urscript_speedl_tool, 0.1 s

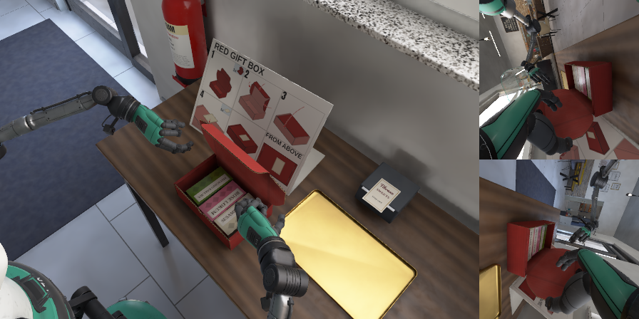R 37 756 378, 37 50 78, -90 0 43, 63, tips 15 8 125, 24 86 125, 6 86 126, -10 40 66, -21 39 59. L -175 753 610, 82 49 29, -33 1 94, 62, tips 15 -9 124, 24 -85 125, 6 -85 125, -9 -40 66, -21 -39 59. Base. Camera 925, -3 82 57, 100 3 0

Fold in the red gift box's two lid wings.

speedl(in_tool([-0.023, -0.014, 0.072, -0.07, 0.00, -0.04]), a=5) # right
rq_move(88) # right
set_thumb([0.000, 0.000, 0.000]) # right
set_index([0.000, 0.000, 0.000]) # right
set_middle([0.000, 0.000, 0.000]) # right
set_ring([0.000, 0.000, 0.000]) # right
set_little([0.000, 0.000, 0.000]) # right
speedl(in_tool([-0.013, 0.017, 0.075, 0.06, -0.02, 0.04]), a=5) # left
rq_move(90) # left
set_thumb([0.000, 0.000, 0.000]) # left
set_index([0.000, 0.000, 0.000]) # left
set_middle([0.000, 0.000, 0.000]) # left
set_ring([0.000, 0.000, 0.000]) # left
set_little([0.000, 0.000, 0.000]) # left
set_base([0.000, 0.000, 0.00])
